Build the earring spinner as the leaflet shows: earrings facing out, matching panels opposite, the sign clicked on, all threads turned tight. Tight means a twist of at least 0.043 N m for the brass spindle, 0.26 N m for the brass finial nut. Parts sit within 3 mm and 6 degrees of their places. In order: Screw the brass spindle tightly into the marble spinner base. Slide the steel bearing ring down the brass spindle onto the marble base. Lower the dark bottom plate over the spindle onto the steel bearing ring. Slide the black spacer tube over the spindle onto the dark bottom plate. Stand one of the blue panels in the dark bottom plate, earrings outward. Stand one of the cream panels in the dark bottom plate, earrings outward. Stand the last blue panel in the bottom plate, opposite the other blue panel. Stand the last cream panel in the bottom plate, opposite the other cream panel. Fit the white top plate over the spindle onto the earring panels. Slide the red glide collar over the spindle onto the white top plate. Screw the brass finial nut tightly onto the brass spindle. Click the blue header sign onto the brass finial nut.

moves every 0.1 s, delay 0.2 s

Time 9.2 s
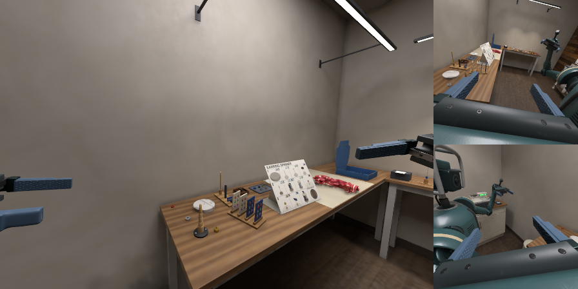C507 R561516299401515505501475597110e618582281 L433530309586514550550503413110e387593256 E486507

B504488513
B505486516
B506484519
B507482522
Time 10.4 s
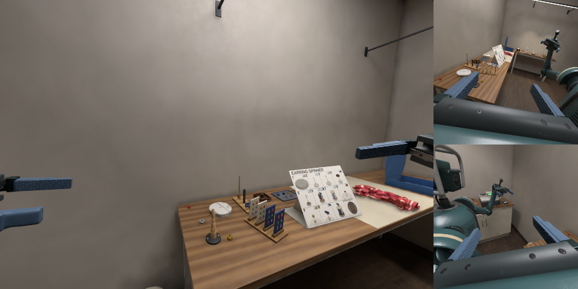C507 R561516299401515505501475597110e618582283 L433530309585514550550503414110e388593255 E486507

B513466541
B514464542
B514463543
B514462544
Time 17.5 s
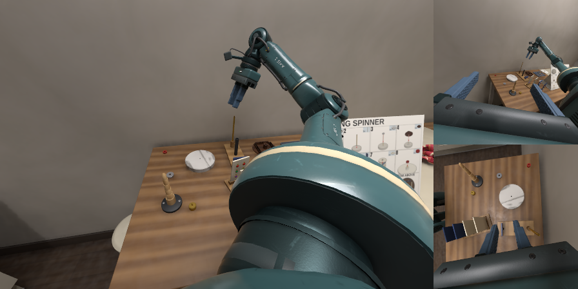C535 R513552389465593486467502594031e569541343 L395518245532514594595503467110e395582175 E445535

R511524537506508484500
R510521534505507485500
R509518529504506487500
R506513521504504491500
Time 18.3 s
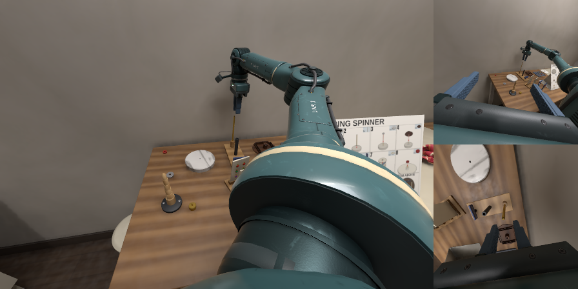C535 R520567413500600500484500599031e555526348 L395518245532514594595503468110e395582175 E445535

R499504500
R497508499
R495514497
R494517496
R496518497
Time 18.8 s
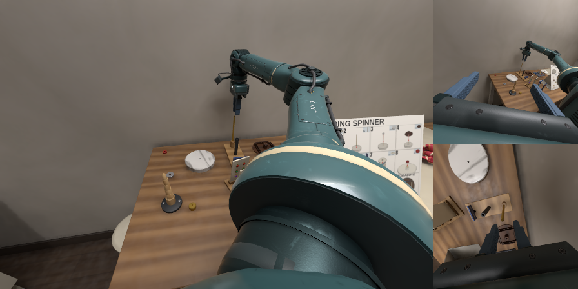C535 R519569413500600500484500599031e554526348 L395518245532514594595503467110e395582175 E445535

R498517498
R499515499
R500512499
R500509500
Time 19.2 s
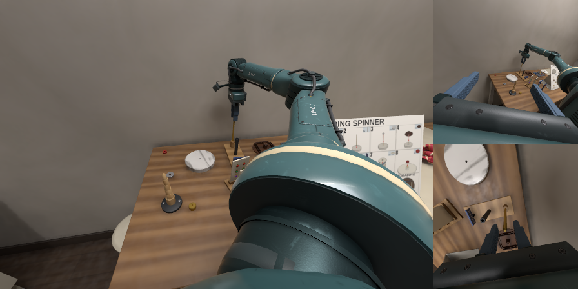C535 R518576412500600500484500599031e556529348 L395518245532514594595503467110e395582175 E445535

R500506500
hold
hold
R500500500
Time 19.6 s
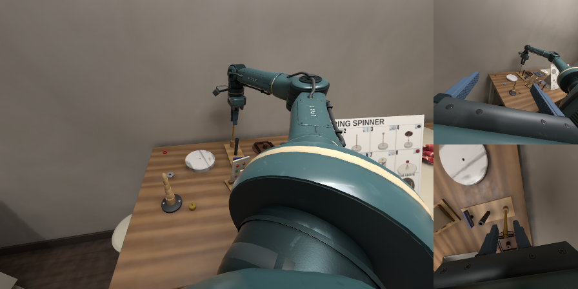C535 R518581412500600500484500599031e557530348 L395518245532514594595503467110e395582175 E445535

hold
R500500500500500500468
hold
hold
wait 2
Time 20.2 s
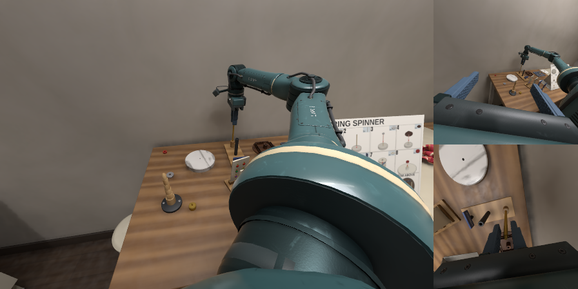C535 R518581412500600500484500599017e557530348 L395518245532514594595503467110e395582175 E445535

hold
hold
R500497500
R500493500
R500488500
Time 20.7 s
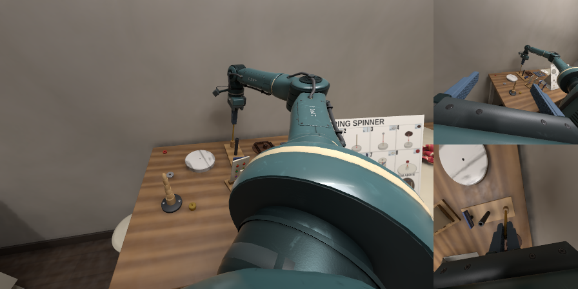C535 R518581412500600500484500599007e557530348 L395518245532514594595503467110e395582175 E445535

R500483500
R500478500
R499475500e495494501
R497476499
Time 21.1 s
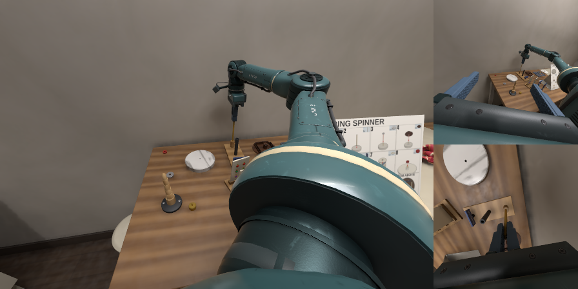C535 R518576412500600500484500599007e556529348 L395518245532514594595503467110e395582175 E445535

R495480497500498500500
R487486491500495500500
R479493486500492500500
R471502480500489500500
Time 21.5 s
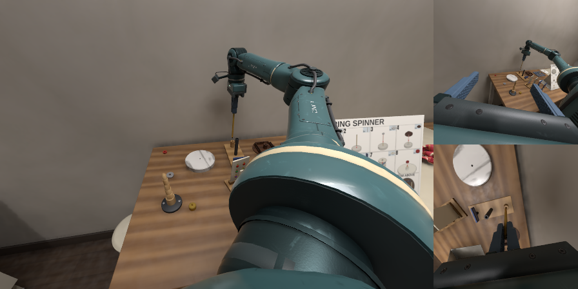C535 R516566411500600500483500599007e554526348 L395519245532514594595503467110e395582175 E445535

R465509476500487500500
R462512474500486500500
R461512473499486501500
R461512473499485501500
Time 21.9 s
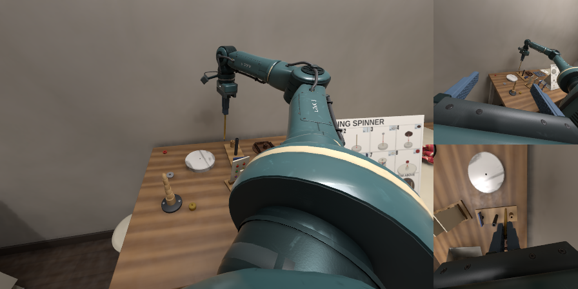C535 R505566403500600500468500595007e554525348 L395519245532514594595503467110e395582175 E445535

R461512473500485500500e488498503
R465511476500487500500
R471509480500490501500
R480506486500493501500
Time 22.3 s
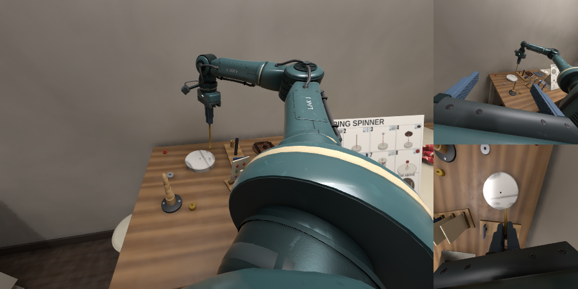C535 R488572391500600500447500585007e550523349 L395519245532514594595503467110e395582175 E445535

R488504492499495500500
R494501496
hold
hold
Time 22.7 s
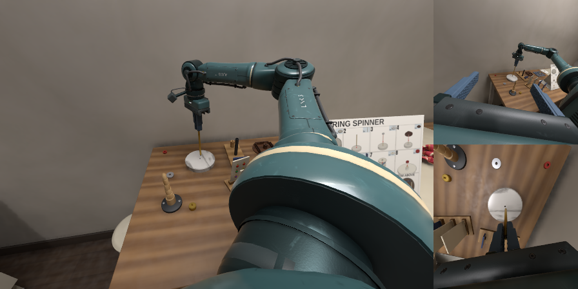C535 R478575384500600500438500578007e545522349 L395519245532514594595503467110e395582175 E445535

hold
R501501501
R501503500
R501504500
R500504500
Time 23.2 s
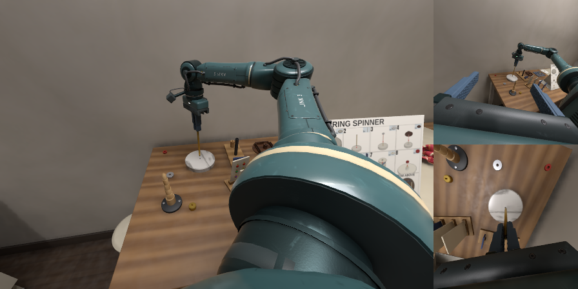C535 R478575384500600499437501578007e545521349 L395519245532514594595503467110e395582175 E445535

R500504500
R500503499
hold
R500500500
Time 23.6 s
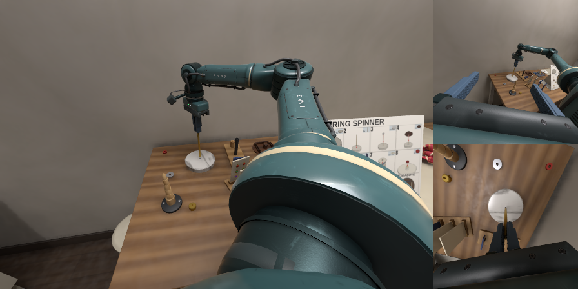C535 R478577384500600499437501578007e545522349 L395519245532514594595503467110e395582175 E445535

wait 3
R500500499
R499501499
R499502500
R500503500
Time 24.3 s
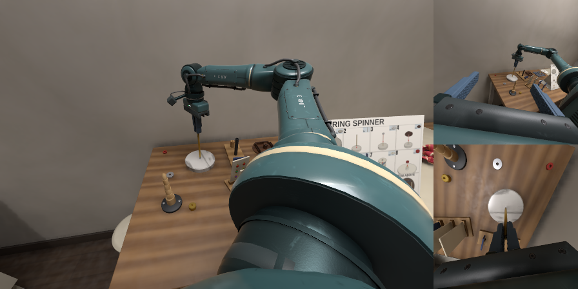C535 R478577384500600499437501578007e545522350 L395519245532514594595503467110e395582175 E445535

R500504500
R500503500
R500502500
R500502500
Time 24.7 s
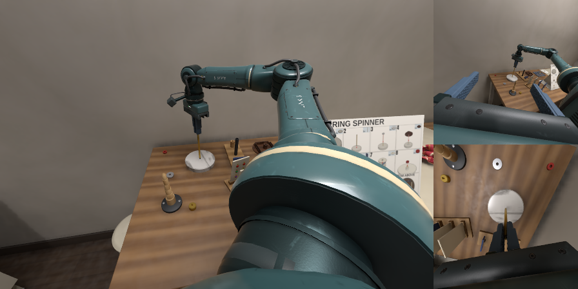C535 R478579384500600499437501578007e545522350 L395519245532514594595503467110e395582175 E445535

R500501500500500500500
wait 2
R500502500500522500504
R500502500500544500500
R500502500500552500500e500500500
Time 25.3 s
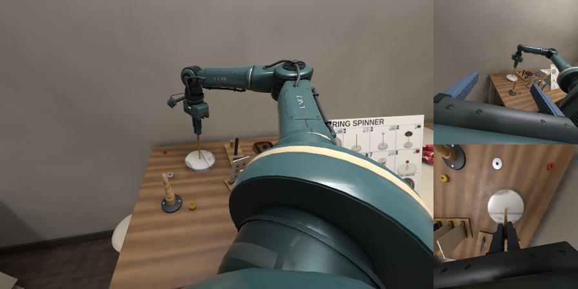C535 R478579383500600500437500578007e545523350 L395519245532514594595503467110e395582175 E445535

R500502500500553500500
R500502500500553500500
R500502500500553500500
R500502500500553500500e501499499
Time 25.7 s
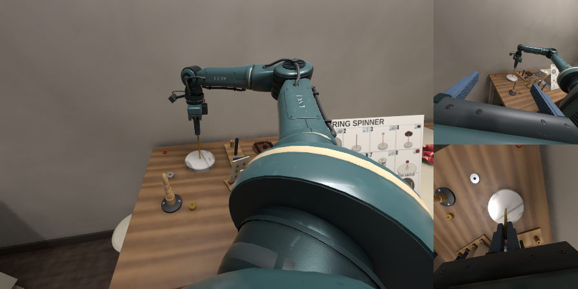C535 R478579383500600500504500600007e545522349 L395519245532514594595503467110e395582175 E445535

R500502500501553500500
R500502500501554500500
R500502500500554500500
R500502499500553500500e499498500
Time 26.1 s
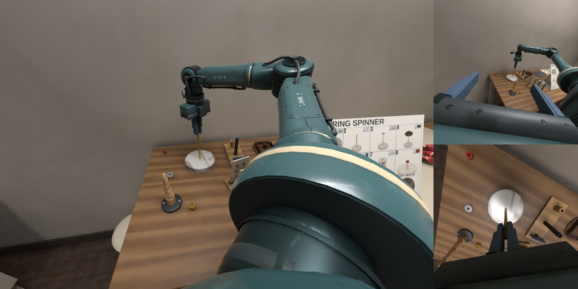C535 R478579384500600500580500560007e544519349 L395518245532514594595503467110e395581175 E445535

R500502499500553500500
R500502499500553500500
R499502499500553500500
R499502499500553500500e499497499
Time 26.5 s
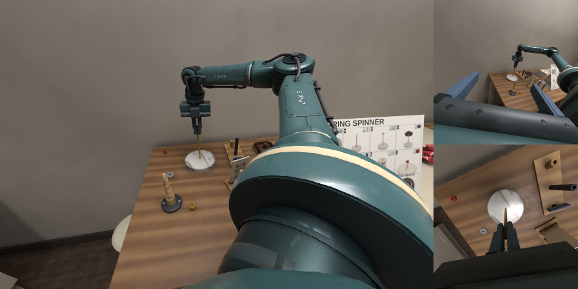C535 R478579384500600500599500484007e544518348 L395519245532514594595503467110e395582175 E445535

R499502499500553500500
R499502499500553500500
R499502499500553500500e498495499
R499502499500553499500
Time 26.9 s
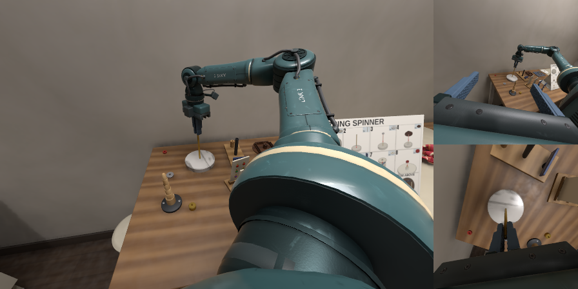C535 R478579384499600500566500425007e544516348 L395518245532514594595503467110e395582175 E445535

R499502499500550500500
R499502500500531500500
R499502500500511500500
hold
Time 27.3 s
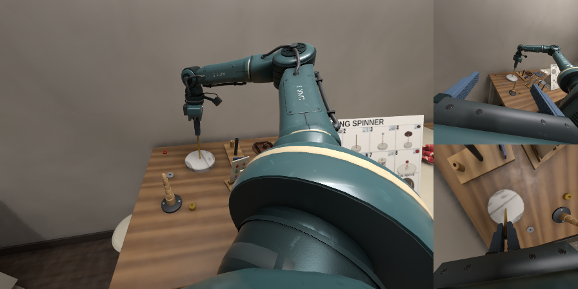C535 R478579384500600500494500400007e543514347 L395519245532514594595503467110e395582175 E445535

hold
R499501500
R499499500
R499498500
R499497500
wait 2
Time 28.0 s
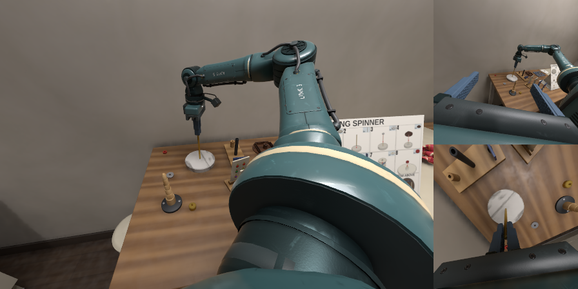C535 R478579383500600500484500401007e543513347 L395519245532514594595503467110e395582175 E445535

R499497499500500500521
hold
hold
hold
hold
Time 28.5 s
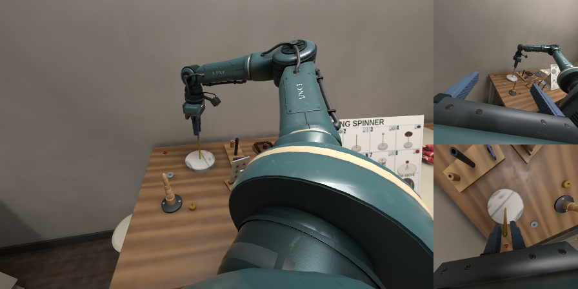C535 R478578383500600500484500401024e543513347 L395519245532514594595503467110e395582175 E445535

hold
R500501500500488500500e501505502
R500501500500466500500
R501501501500451500500
R500500500500447500500
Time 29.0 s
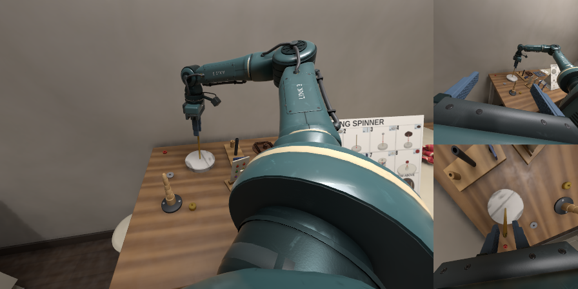C535 R478579383500600500492500400028e543513347 L395519245532514594595503467110e395582175 E445535

R500500500500446500500e502508503
R500500500500446500500
R500501500500446500500
R500500500500446500500
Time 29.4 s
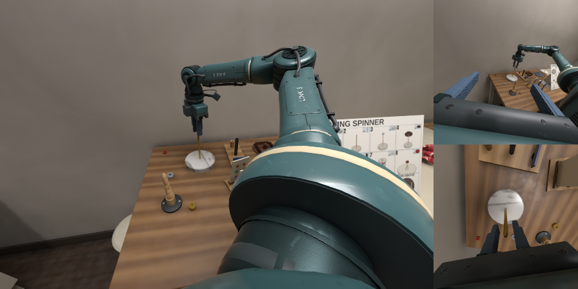C535 R478579383500600500563500423028e544516348 L395519245532514594595503467110e395582175 E445535

R500500500500446500500e501507502
R500501500500446500500
R500501500500446500500
R500500500500445500500
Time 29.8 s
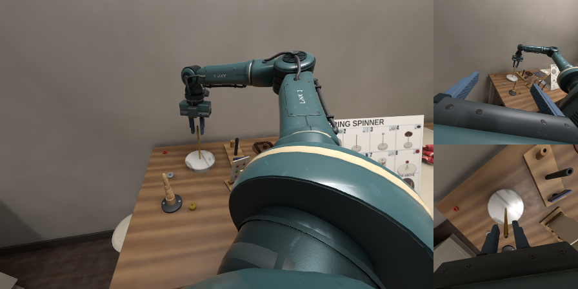C535 R478579383500600500600500493028e544518348 L395519245532514594595503467110e395582175 E445535

R500500500500446500500e501506502
R500500500500446500500
R500501500500446500500
R500500500500446500500
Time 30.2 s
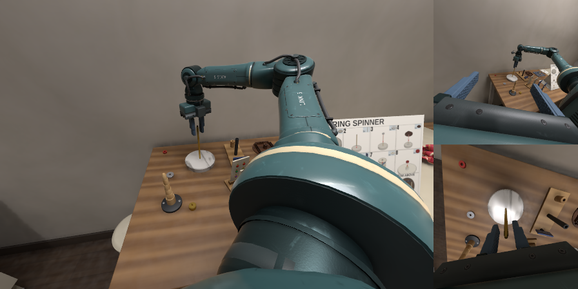C535 R478579383500600500566500576028e545521349 L395519245532514594595503467110e395582175 E445535

R500500500500446500500e501505501
R500501500500446500500
R500501500500446500500
R500500500500446500500
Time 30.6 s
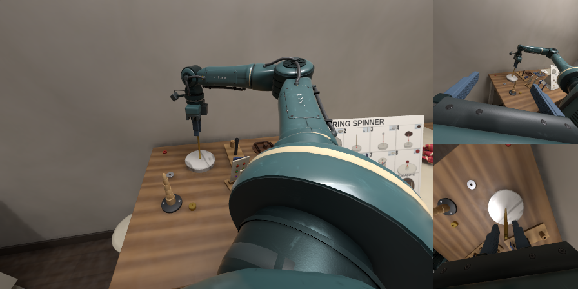C535 R478579383500600500500500600028e545522349 L395518245532514594595503467110e395582175 E445535

R500500500500446500500e500505502
R500500500500446500500
R500501500500446499500
R500500500500445499500
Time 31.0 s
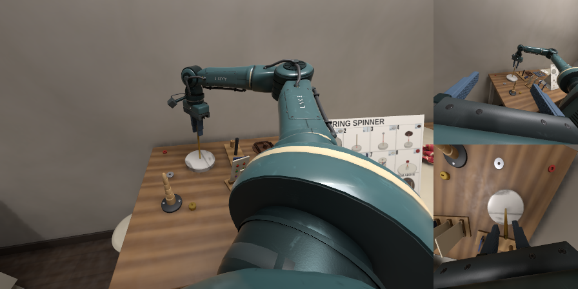C535 R478579383500600500427500568028e546523350 L395518245532514594595503467110e395582175 E445535

R500500500499446500500e500504501
R500501500499446500500
R501501501500446500500
R500500500500446500500
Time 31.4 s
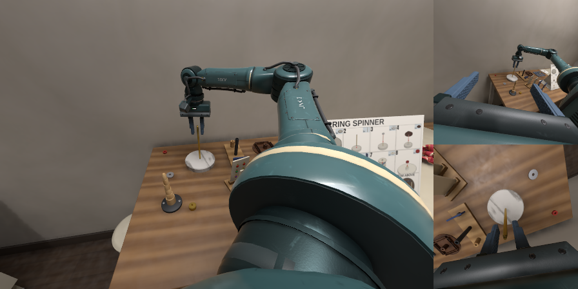C535 R478579383500600500400500493028e546524350 L395519245532514594595503467110e395582175 E445535

R500500500500458500500
R500500500500479500500
hold
hold
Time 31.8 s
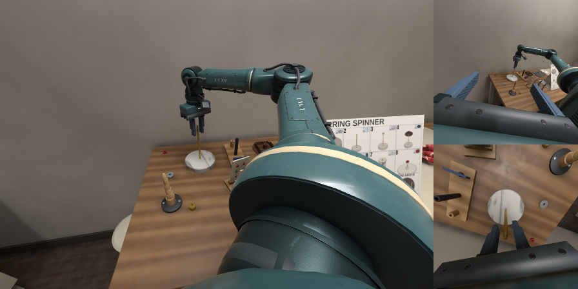C535 R478579383500600500432500427028e546524350 L395518245532514594595503467110e395582175 E445535

R499500500500501500493
hold
R500500500500500500493
hold
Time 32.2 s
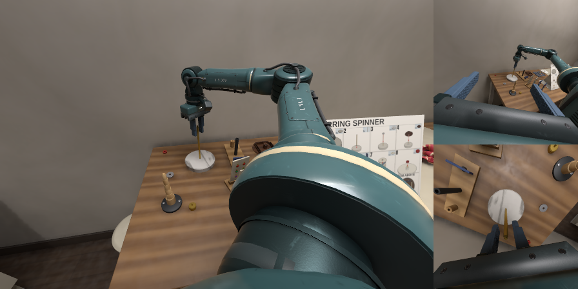C535 R478579383500600500435500424024e546524350 L395518245532514594595503467110e395582175 E445535

R500500500500500500493
R500500500e501504501
R500500500500500500497
hold
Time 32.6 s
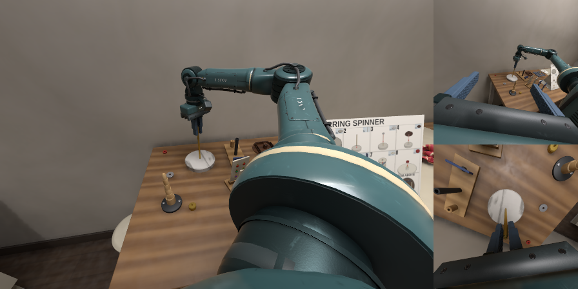C535 R478579383500600500435500424010e546524350 L395518245532514594595503467110e395582175 E445535

hold
R500500500500500500497
R500500500500504500500
R500500500500523500500
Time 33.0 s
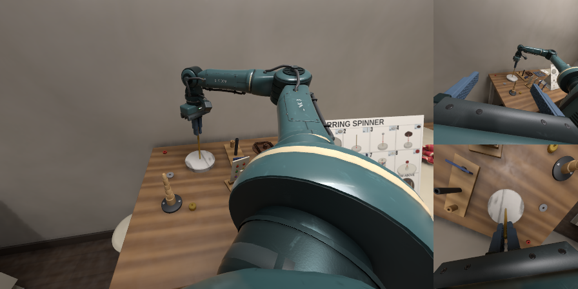C535 R478580384500600500435500424007e546526350 L395519245532514594595503467110e395582175 E445535

R500501499500543500500
R500501499500552500500
R500501500500554500500e499499500
R500501499500554500500
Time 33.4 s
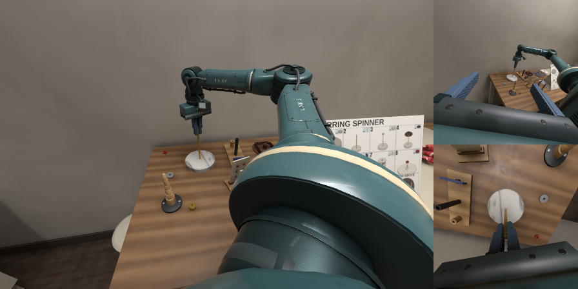C535 R478580384500600500414500449007e546525350 L395519245532514594595503467110e395582175 E445535

R500501499500554500500
R500501499500554500500
R500501499500554500500e499499500
R499501499500555500500
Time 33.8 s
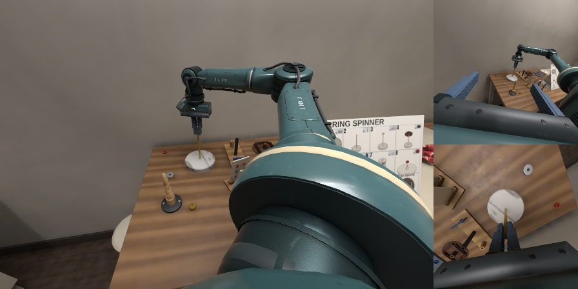C535 R478580384500600500404500528007e545524350 L395519245532514594594503467110e395582175 E445535

R499501499500555500500
R499501500500554500500e499499500
R499501500500554500500
R499501500500554500500
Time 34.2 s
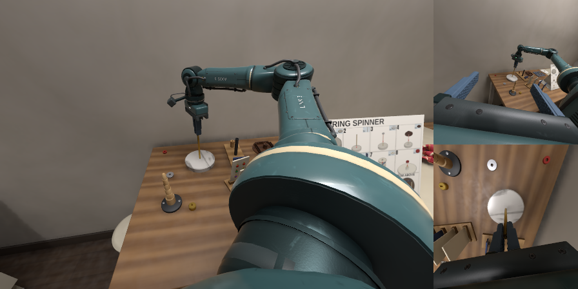C535 R478579383500600500456500590007e545522349 L395518245532514594595503467110e395582175 E445535

R499501500500554500500
R499501500500554500500e499498500
R499501500500554500500
R499501500500554500500
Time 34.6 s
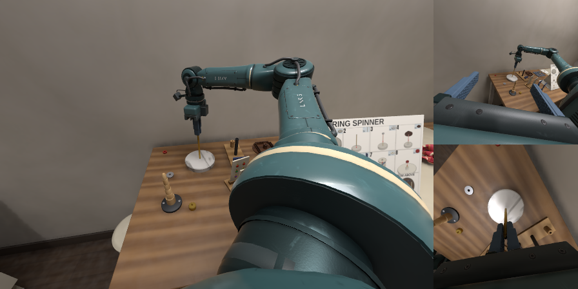C535 R478579384500600500545500590007e545521349 L395518245532514594595503467110e395582175 E445535

R499501500500554500500
R499501500500554500500e499498499
R499501500500554500500
R500501500500554500500
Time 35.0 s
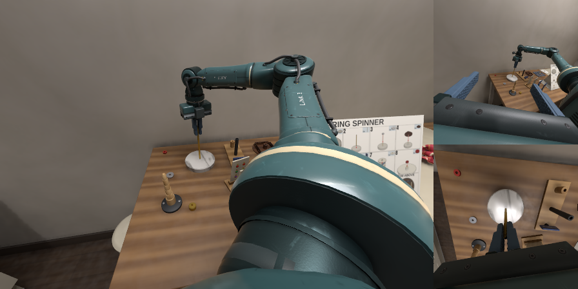C535 R478580383500600500596500529007e545519349 L395519245532514594595503467110e395582175 E445535

R500501500500555500500
R500501500500555500500e498497500
R500501500500554500500
R500501500500554500500
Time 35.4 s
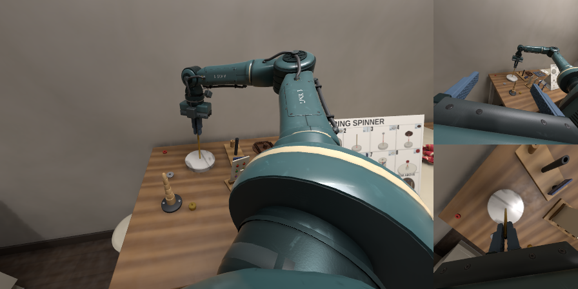C535 R478579383499600500591500459007e544517348 L395518245532514594594503467110e395581175 E445535

R500501500500554500500e497495499
R500501500500554500500
R500501500500551500500
R500501500500532500500
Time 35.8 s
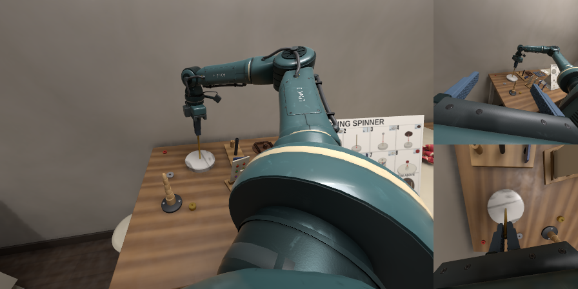C535 R478580383500600500532500405007e544515348 L395519245532514594595503467110e395582175 E445535

hold
hold
hold
R500501500500500500512
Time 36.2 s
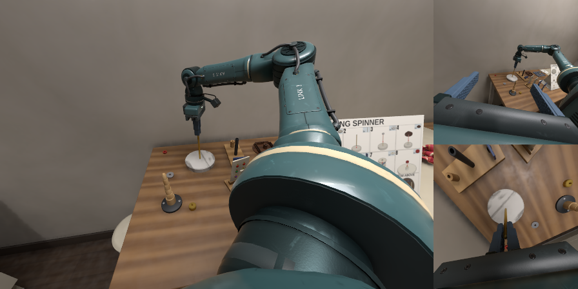C535 R478580384500600500483500401007e543513347 L395519245532514594595503467110e395582175 E445535

hold
R500501500500499500500
hold
R500499500500487500500
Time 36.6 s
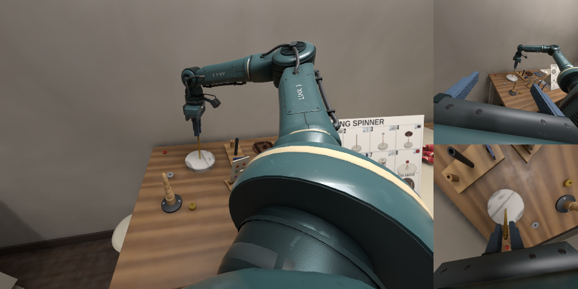C535 R478580383500600500483500401019e543513347 L395519245532514594595503467110e395582175 E445535

R500499500500466500500e502506502
R500500500500451500500
R500501500500447500500
R500500500500446500500e502508503
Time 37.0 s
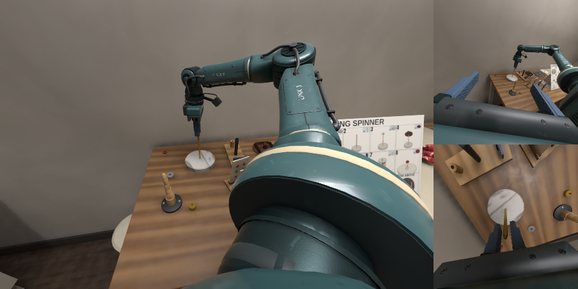C535 R478580383500600500517500401019e543515347 L395518245532514594595503467110e395582175 E445535

R500500500500445500500
R500500500500446500500
R500500500500446500500
R500500500500446500500e501506502
